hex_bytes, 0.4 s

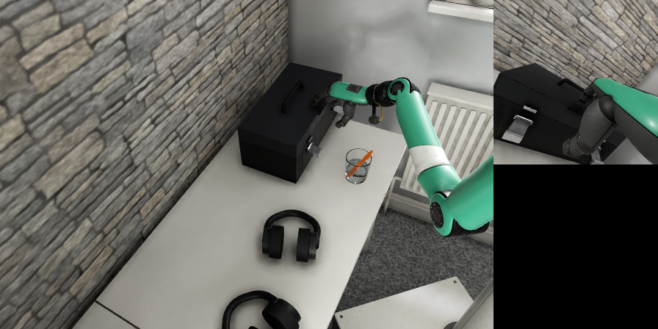R 191 865 1001, -35 89 28, -70 -45 56, 57, tips 21 5 153, 21 111 154, 9 55 93. Camera 1035, -6 74 67, 100 9 0

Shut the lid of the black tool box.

7E3825645800800800852800800800800800800800800800
